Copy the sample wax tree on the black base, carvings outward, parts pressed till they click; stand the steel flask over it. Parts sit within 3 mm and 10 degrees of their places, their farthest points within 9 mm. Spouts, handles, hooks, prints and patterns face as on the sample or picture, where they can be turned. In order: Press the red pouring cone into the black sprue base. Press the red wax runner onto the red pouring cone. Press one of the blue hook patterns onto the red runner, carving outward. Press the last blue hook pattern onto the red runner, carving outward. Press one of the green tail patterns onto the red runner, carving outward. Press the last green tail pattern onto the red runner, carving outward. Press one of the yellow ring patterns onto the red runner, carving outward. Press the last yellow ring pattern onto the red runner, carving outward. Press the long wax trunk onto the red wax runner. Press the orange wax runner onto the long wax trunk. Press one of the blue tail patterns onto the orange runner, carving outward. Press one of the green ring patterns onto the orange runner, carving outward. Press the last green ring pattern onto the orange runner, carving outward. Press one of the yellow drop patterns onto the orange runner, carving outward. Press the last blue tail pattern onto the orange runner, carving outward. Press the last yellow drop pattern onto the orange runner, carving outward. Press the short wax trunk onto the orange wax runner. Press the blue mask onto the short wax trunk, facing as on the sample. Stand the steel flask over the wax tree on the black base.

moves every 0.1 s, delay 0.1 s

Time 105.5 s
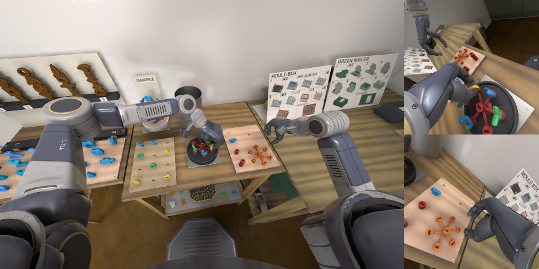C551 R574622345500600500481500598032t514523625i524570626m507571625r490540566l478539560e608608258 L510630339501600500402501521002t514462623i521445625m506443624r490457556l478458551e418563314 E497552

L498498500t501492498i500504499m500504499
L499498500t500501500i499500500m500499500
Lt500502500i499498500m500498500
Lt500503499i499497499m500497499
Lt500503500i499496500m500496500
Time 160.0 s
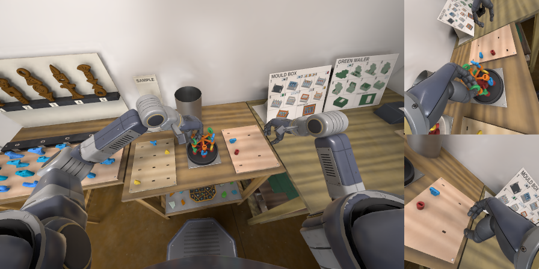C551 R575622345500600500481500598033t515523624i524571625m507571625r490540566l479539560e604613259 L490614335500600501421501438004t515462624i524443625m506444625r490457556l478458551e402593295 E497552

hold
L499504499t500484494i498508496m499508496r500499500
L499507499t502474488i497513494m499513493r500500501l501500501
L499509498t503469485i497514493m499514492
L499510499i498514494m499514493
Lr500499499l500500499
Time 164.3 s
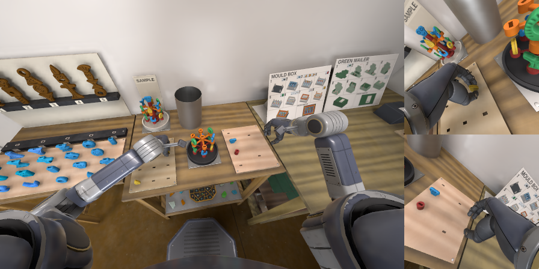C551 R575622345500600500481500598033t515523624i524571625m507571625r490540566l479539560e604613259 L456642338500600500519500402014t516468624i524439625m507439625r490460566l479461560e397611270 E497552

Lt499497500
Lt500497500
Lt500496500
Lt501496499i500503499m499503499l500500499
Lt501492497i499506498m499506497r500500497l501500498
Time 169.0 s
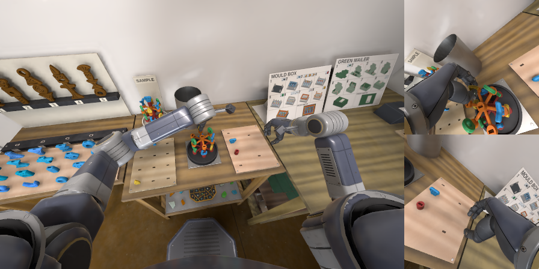C551 R575622345500600500481500598033t515523624i524571625m507571625r490540566l479539560e603613259 L496617355500600501519501402002t514463623i524446625m507445625r490457556l478459551e429593309 E497552

L499510498l500499499
L498510498t506471486
hold
hold
L498504498t502485495i501509497m500508497
L498499498t499500500i500501500m500501500
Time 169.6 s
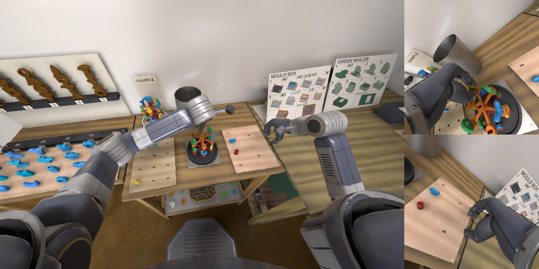C551 R574622346500600500481500598033t515523624i524571625m507571625r490540566l479539560e603613260 L496617356500600501519501402002t513462623i520446625m506445624r490457556l478458551e429593310 E497552

L498499498t500501500i499499500m500499500
Lt500502500i499497500m499497500
Lt500502500i499496500m500496500
Lt500505500i500493500m500493500r500501502l500501502
Lt501505500i502494500m500494500r500500504l501502503
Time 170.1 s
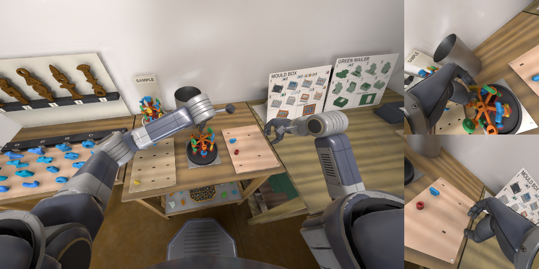C551 R574622345500600500481500598033t515523624i524571625m507571625r490540566l479539560e603613259 L496617355500600500519500402009t514466624i520442625m506442625r490457556l478458551e430593309 E497552

Li503496500m500496500r500501504l501502506
Li503498500r500503504l500501503
L499498499t501500501r500502504
L499492499r500502503l500500502
L498485499r500500502e498491504
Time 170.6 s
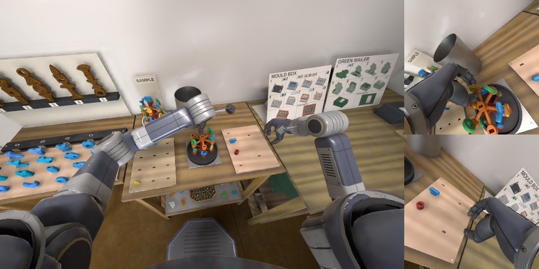C551 R575622345500600500481500598033t515523624i524571625m507571625r490540566l479539560e603613259 L496616355500600500519500402020t515471624i523436625m506436625r490460562l478460556e430593309 E497552

L489480498r500500502e493489503
L477480497l500500502e484493499
L463493497r500500502e471503490
L451509496t500503500i501497500m500497500e460514479
L447518495l501501501e457520470
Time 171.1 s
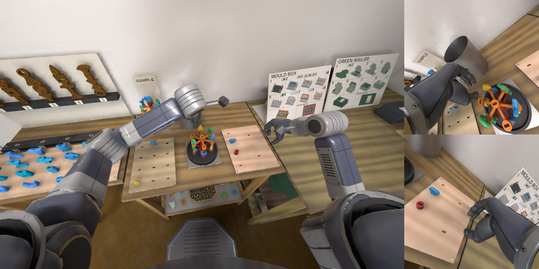C551 R574622345500600500481500598033t515523624i524571625m507571625r490540566l479539560e603613259 L487609354500600500519500402019t515470625i523436625m506436625r490460565l478460559e422590309 E497552

L448520495r500499500e460520466
L449521495i500499500e464518463
L449521496e466517459
L449521496e470516457
L450522495e475515456
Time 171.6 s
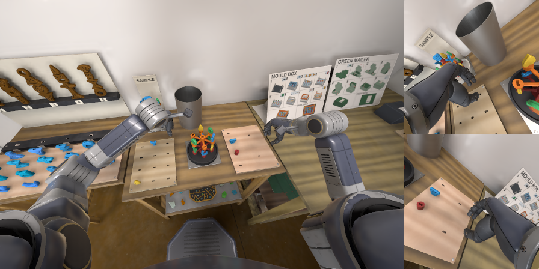C551 R575622345500600500481500598033t515523624i524571625m507571625r490540566l479539560e604613259 L459620352500600500519500402025t515473624i524433625m506433625r490460566l479461560e402601289 E497552

L454524496e481514457
L461524497e488513462
L477526498e496512473
L491525498e502511483
L498519499e503508491
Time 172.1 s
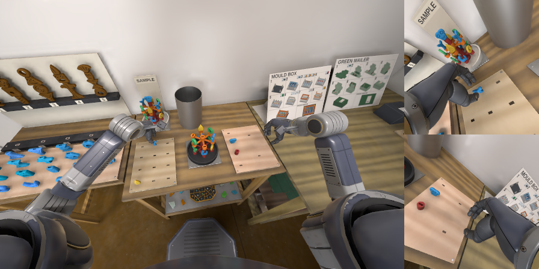C551 R575622345500600500481500598033t515523624i524571625m507571625r490540566l479539560e604613259 L438633351500600500519500402025t515473624i524433625m506433625r490460566l479461560e394608268 E497552

L500512499
L500505499
L500501499
hold
hold
hold
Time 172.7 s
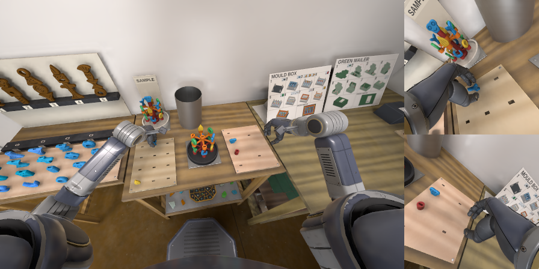C551 R575622345500600500481500598033t515523624i524571625m507571625r490540566l479539560e604613259 L437640350500600500519500402025t515473624i524433625m506433625r490460566l479461560e394611265 E497552

hold
hold
L500499499
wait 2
Lt500494500i500504500m500504500
L500500500
Li500504500m500504500
Lt500495500i500504500m500505500
Lt500495500i500504500
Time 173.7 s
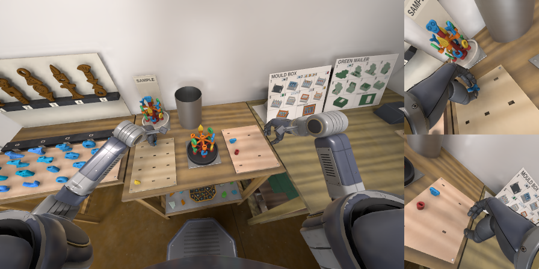C551 R575622345500600500481500598033t515523624i524571625m507571625r490540566l479539560e604613259 L437640351500600500519500402015t515467625i524437625m506438625r490460566l479461560e395611266 E497552

Lt500495500i500505500m500505500
Li500505500m500504500
Lt500497499i499501500m500501500
Lt501491497i499502499m500502499r500500498l500500498
Lt501486495i499504498m500504497r500500497
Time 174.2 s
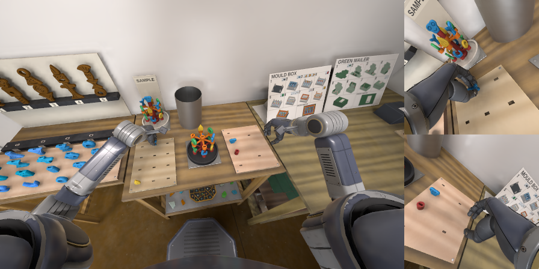C551 R575622345500600500481500598033t515523624i524571625m507571625r490540566l479539560e604613259 L437639351500600500519500402006t515463625i524442626m506442625r490460566l479461560e395611266 E497552

Li499506498m500506497r500500497l501500497
Lt501487496i499507498m500507497r500500497
L501496499t501488496r500500497l501499497
L501489499r500500497
L506482498500509500500r500500497l500500498
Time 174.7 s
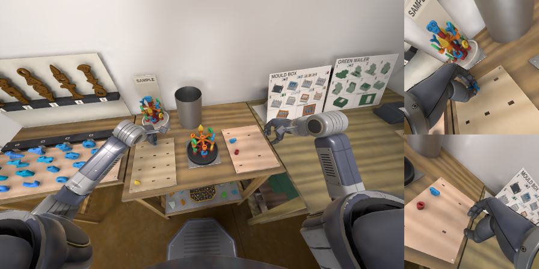C551 R575622345500600500481500598033t515523624i524571625m507571625r490540566l479539560e604613259 L438638351500600500519500402004t515461624i524442625m507442625r490460561l479460555e395611266 E497552

L515477498500524500500r500500497l500500498
L523475497500534500500e486479508
L529477497501538499500e488478512
L532479496500539499500r499499498l500499498
L532480496500539499500
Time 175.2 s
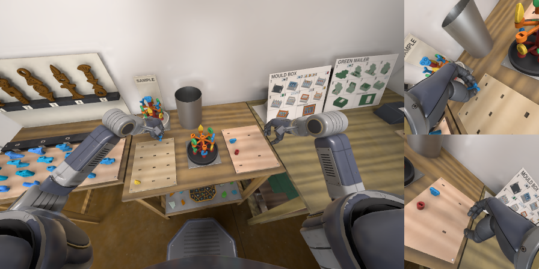C551 R575622345500600500481500598033t515523624i524571625m507571625r490540566l479539560e604613259 L449627350500600500467500406004t515461624i524442625m507442625r491460558l479460553e390602270 E497552

L533481497500539499500
L533482497500539499500r500498499l500499499
L533482496500539500500
L533482496501539500500e516481534
L534482496500540499500e521481536
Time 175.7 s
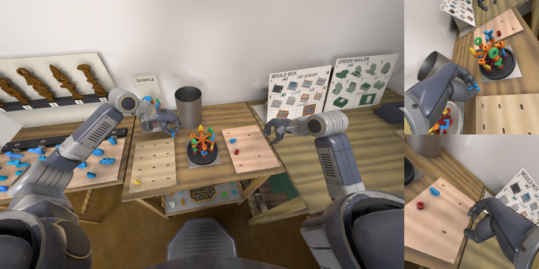C551 R575622345500600500481500598033t515523624i524571625m507571625r490540566l479539560e604613259 L467617348499600500412499452004t515461624i524442625m507442625r490458556l478458551e392593284 E497552

L534483496500539499500e527482537
L534484496500538499500
L533487496500537500500
L526493496500530500500
L515501497501518499500
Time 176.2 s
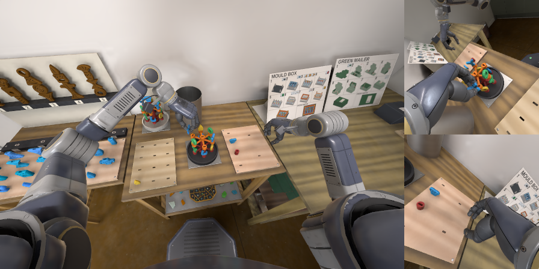C551 R575622345500600500481500598033t515523624i524571625m507571625r490540566l479539560e604613259 L484609347500600500401500516004t515461624i524442625m507442625r490457556l478458551e407583304 E497552

L505504498501508499500
L500503498500503500500
hold
hold
hold
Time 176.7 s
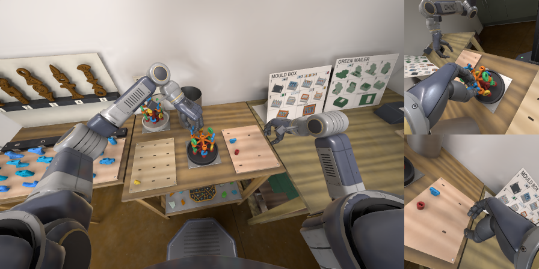C551 R575622345500600500481500598033t515523624i524571625m507571625r490540566l479539560e604613259 L488610347500600500406500533004t515461624i524442625m507442625r490457556l478458551e413582307 E497552

L499501499500501499500
L499503499499502498500
L499504499
L499505499
L499506499
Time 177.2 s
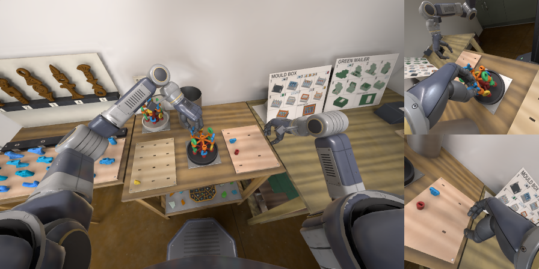C551 R575622345500600500481500598033t515523624i524571625m507571625r490540566l479539560e604613259 L488611347502600499406502535004t515461624i524442625m507442625r490457556l478458551e413583307 E497552

L499506499
Le499498500
hold
L499500499
L499500499
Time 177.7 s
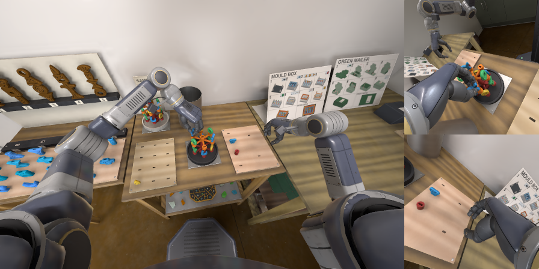C551 R575622345500600500481500598033t515523624i524571625m507571625r490540566l479539560e604613259 L488614347502600499406502535004t515461624i524442625m507443625r490457556l478458551e413584307 E497552

hold
hold
L499503499t503480492i498510496m499511495l500500501
L498506499t504471486i497515494m498515492
L498508499t504470485m498515492
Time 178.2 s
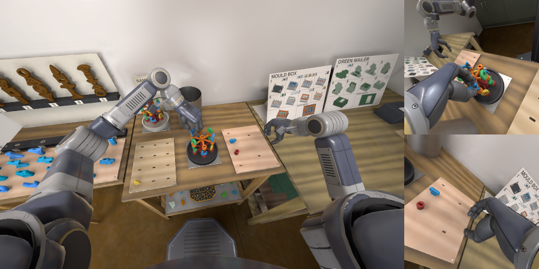C551 R575622345500600500481500598033t515523624i524571625m507571625r490540566l479539560e604613259 L488614347502600499406502535003t515461624i524443625m507443625r490457556l478458551e413584307 E497552

L499510499t504469484i497515493m499515492
Lm501514493
Ll500500499
L500508500
hold
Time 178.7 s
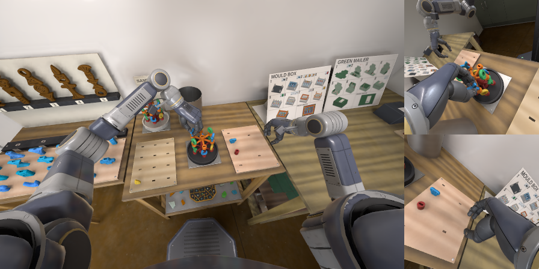C551 R575622346500600500481500598033t515523624i524571625m507571625r490540566l479539560e604613260 L487615348502600499406503535002t515460624i523443624m505444624r490457556l478458551e413585307 E497552

Lt503476489i499511496m500511495
L500503499t501491498i500504499m500504499
L500498499t500501500i500499500m500499500
L500498499t500502500i499498500m499498500
Lt500503499i499497499m499497499
Lt500503500i499496500m500496500
